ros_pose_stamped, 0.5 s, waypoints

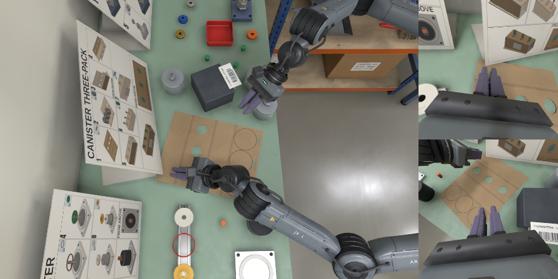R 632 -70 122, 49 49 -72, 70 -72 -1, 13. L 822 139 49, 80 -11 -59, -13 -99 0, 8. Base. Camera 722 328 954, 1 -32 -95, -99 -11 3
right_pose: {position: {x: 0.6323, y: -0.0704, z: 0.1225}, orientation: {x: -0.860, y: -0.348, z: -0.345, w: 0.144}}
right_gripper: {position: 0.0130}
left_pose: {position: {x: 0.8215, y: 0.1391, z: 0.0486}, orientation: {x: 0.889, y: -0.059, z: 0.453, w: 0.031}}
left_gripper: {position: 0.0077}
base: {forward: 0.0000, left: 0.0000, turn_left: 0.000}

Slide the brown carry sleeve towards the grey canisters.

right_pose: {position: {x: 0.7154, y: -0.0013, z: 0.1125}, orientation: {x: -0.884, y: -0.305, z: -0.334, w: 0.117}}
right_gripper: {position: 0.0000}
left_pose: {position: {x: 0.8616, y: 0.1212, z: 0.0466}, orientation: {x: 0.855, y: -0.064, z: 0.513, w: 0.039}}
left_gripper: {position: 0.0000}
base: {forward: 0.0000, left: -0.0002, turn_left: 0.000}
